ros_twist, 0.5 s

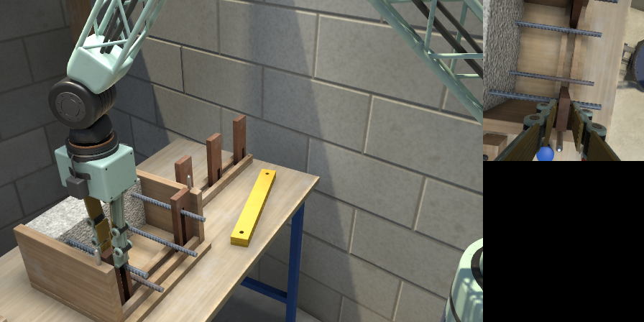R 710 362 182, 0 0 -100, -98 -18 0, 27. Camera 44 744 814, 56 -66 -50, -77 -64 -1

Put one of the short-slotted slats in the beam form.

twist: {linear: {x: 0.002, y: -0.004, z: 0.066}, angular: {x: 0.00, y: 0.00, z: 0.00}}
gripper: {position: 0.050}
